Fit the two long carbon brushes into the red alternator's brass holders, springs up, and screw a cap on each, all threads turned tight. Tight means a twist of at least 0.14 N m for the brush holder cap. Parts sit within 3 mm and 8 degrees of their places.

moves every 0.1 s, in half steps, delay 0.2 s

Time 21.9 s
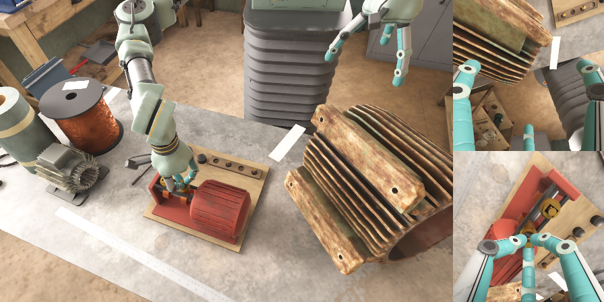C552 R465650342505600501527498596006t500489646i510505647m491505647e446579410 L573587376500600500401500517142t500582647i571459647m429459647e641539388

R501498504t500497500i503502500m497502500
Rt500496500i504502500m496502500
Ri503502500m495503500
Rt500497500i502502500
hold
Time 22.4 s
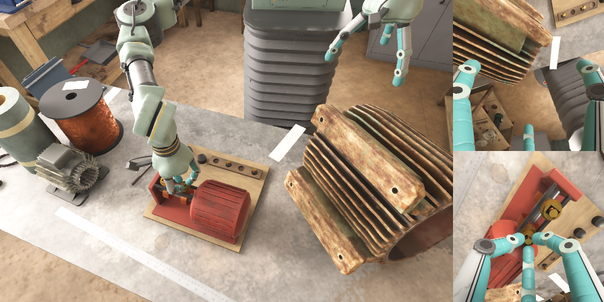C552 R465651342505600501527498596014t500484646i514507646m487507647e446580410 L573587376500600500401500517142t500582647i571459647m429459647e641539388

Ri501501500
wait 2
R501484502500498500500t500491500i508505500m493504500
R501470504500494500500m492505500
R504452517498482501500t500493500i507504500
R507448539498468501500
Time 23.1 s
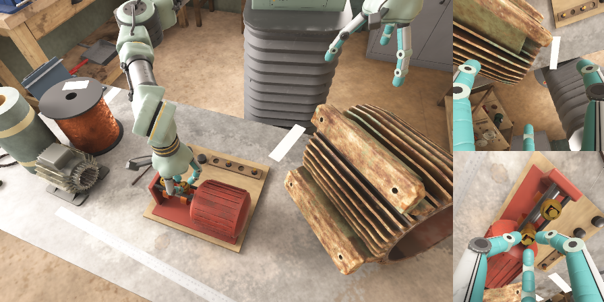C552 R465650342505600501527498596032t500475646i520512646m480512647e446579410 L573587376500600500401500517142t500582647i571459647m429459647e641539388

R512470569497456502500
R514500596497452502500
R518528616499450503500
R518540623499450503500
R518542623499450503500
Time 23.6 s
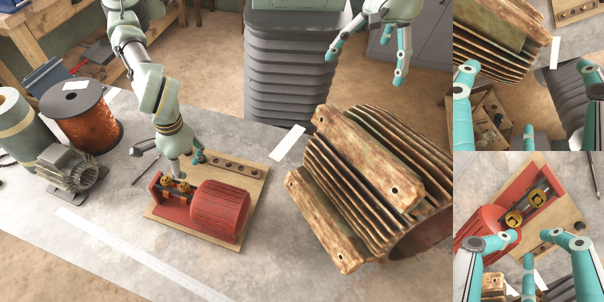C552 R467646356503600500499500600039t500473646i524514646m476514647e435575419 L573587376500600500401500517142t500582647i571459647m429459647e641539388

R518546620498450501500
R518556613498450501500
R518570601501448502500
R514582578501450502500
R510586554501454502500
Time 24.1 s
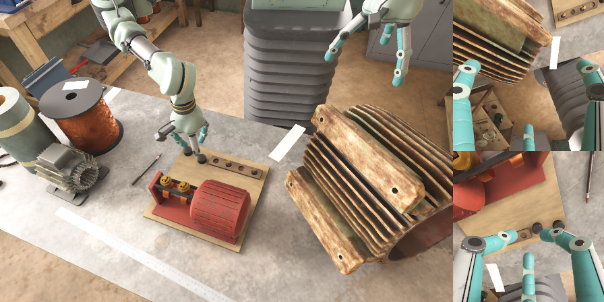C552 R470657380501600500463501593039t500473646i524514646m476514647e425580431 L572587376500600500401500517142t500582647i571459647m429459647e641539388

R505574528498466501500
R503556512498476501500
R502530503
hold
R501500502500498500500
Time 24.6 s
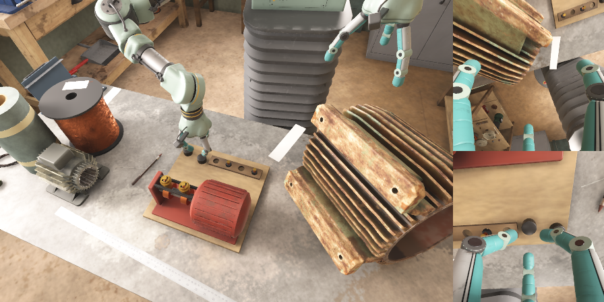C552 R471671386500600500442500581039t500473646i524514646m476514647e425587433 L572587376500600500401500517142t500582647i571459647m429459647e641539388

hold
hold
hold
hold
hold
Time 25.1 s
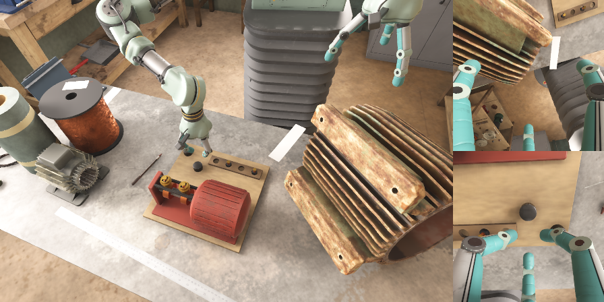C552 R471672386500600500441500581039t500473646i524514646m476514647e425587433 L572587376500600500401500517142t500582647i571459647m429459647e641539388

R496498486500480500500
R490502471500456500500
R479506447500420500500
R474510433500398500500
R475514437500400500500
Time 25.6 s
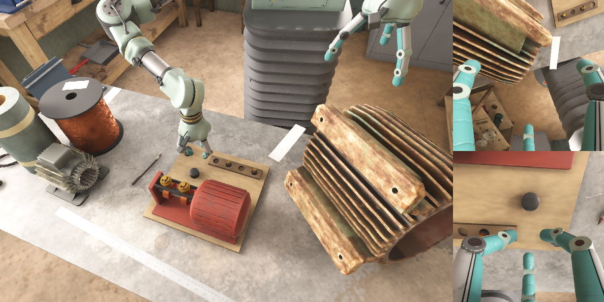C552 R470672384500600500431500572039t500473646i524514646m476514647e425586432 L572587376500600500401500517142t500582647i571459647m429459647e641539388

R483516453498422501500
R492514477498454501500
R497506492498478501500
hold
hold
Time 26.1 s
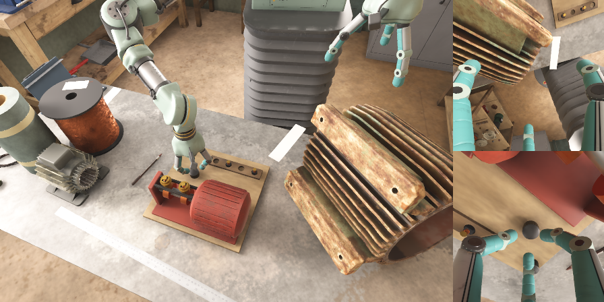C552 R466676373500600500403500524039t500473646i524514646m476514647e430585426 L572587376500600500401500517142t500582647i571459647m429459647e641539388

hold
R500506500
R496516498
R496530498
R496538498
R500536500
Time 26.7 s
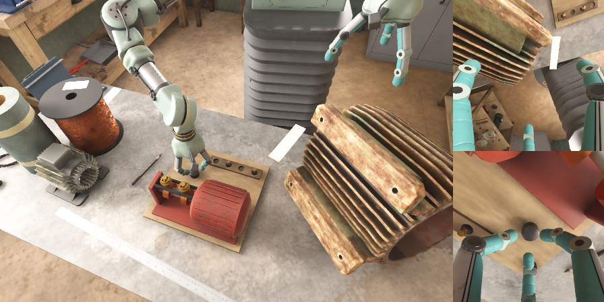C552 R466677373500600500403500522039t500473646i524514646m476514647e431586425 L572587376500600500401500517142t500582647i571459647m429459647e641539388

R500528500
R501514502
hold
hold
Rt500504500i497498500m504498500
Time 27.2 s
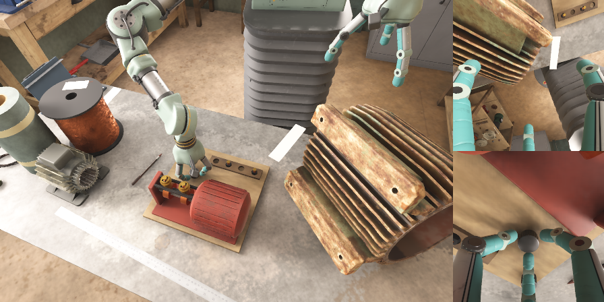C552 R465684372500600500403500522039t500473646i524514646m476514647e432590424 L572587376500600500401500517142t500582647i571459647m429459647e641539388

Ri496498500m505497500
Rt500504500i496498500
Rt500504500i496498500m505497500
Rt500504500i496498500m505497500
Rt500501500i499499500m501499499
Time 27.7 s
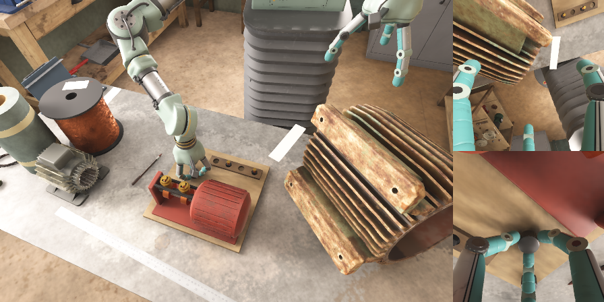C552 R465684372500600500403500522028t500478647i520512647m481511647e432590424 L572587376500600500401500517142t500582647i571459647m429459647e641539388

Rt500506497i492495496m508495495
Rt500512494i484491491m516491490
Rt500516492i480488488m520488488
Rt500515493m519489489
Rm519489490
Ri481489490
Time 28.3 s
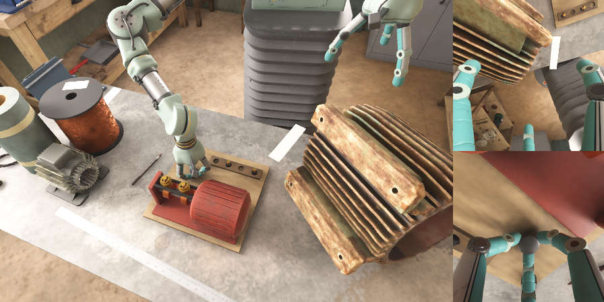C552 R465684372500600500403500522025t500479646i518511646m483510646e432590424 L572587376500600500401500517142t500582647i571459647m429459647e641539388

hold
hold
R501482502
R501462502500494500500
R501430502500476500500
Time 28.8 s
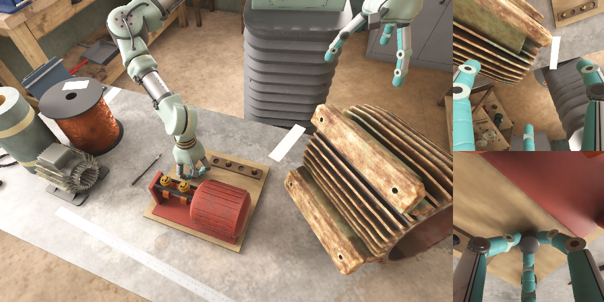C552 R465684372500600500403500522025t500479646i518511646m483510646e432590424 L572587376500600500401500517142t500582647i571459647m429459647e641539388

R500402500500452500500
R501380494500432500500
R502368484500420500500
R500374461501414502500
R500386432501410502500
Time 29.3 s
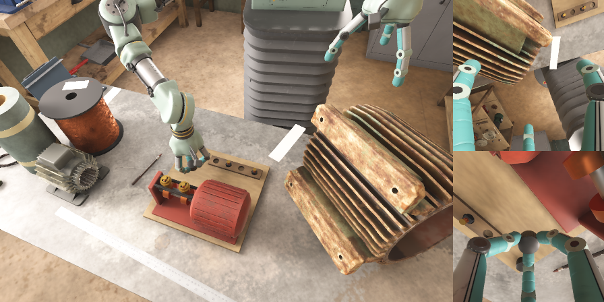C552 R466668371500600499400500496025t500479646i518510646m483510646e429577425 L572587376500600500401500517142t500582647i571459647m429459647e641539388

R500406406501410502500
R501420391500414500500
R501434386500418500500
R501448393500422500500
R502478424500436500500
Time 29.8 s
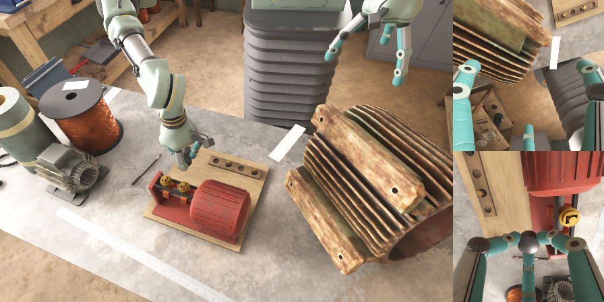C552 R465647355500600500421500438025t500479646i518510646m483510646e439565415 L572587376500600500401500517142t500582647i571459647m429459647e641539388

R500504457500450500500
R500516486498470501500
hold
hold
hold
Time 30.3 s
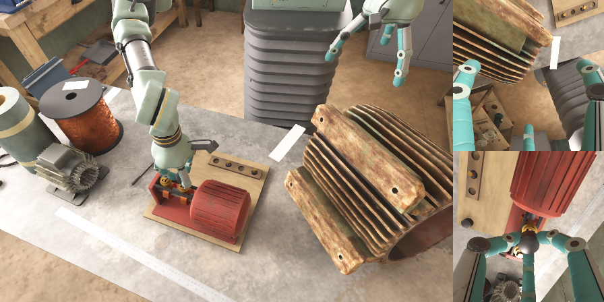C552 R465644342500600501449501414025t500479646i518511646m483510646e447566409 L573587376500600500401500517142t500582647i571459647m429459647e641539388

hold
R498508501500488500500
R498518501501474497500
R497526502501468497500
R497526502501470497500
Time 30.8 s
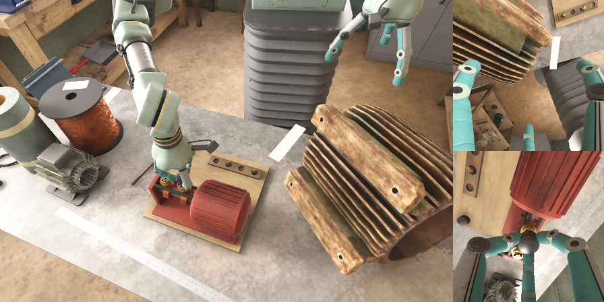C552 R465646342500600500456500410025t500479646i518511646m483510646e448567408 L573587376500600500401500517142t500582647i571459647m429459647e641539388

R499524503
R501520502
hold
R499504503500502500500
R501500502500514500500
